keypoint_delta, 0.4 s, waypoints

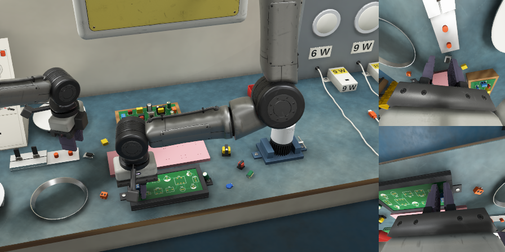R -127 850 779, 1 100 0, -97 1 -23, 11. L -307 810 919, 1 100 0, 24 0 97, 30. Base. Camera 1703, 0 64 77, 100 0 0

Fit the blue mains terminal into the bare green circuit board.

R500500500514500504485500497 L500500500 B500500500
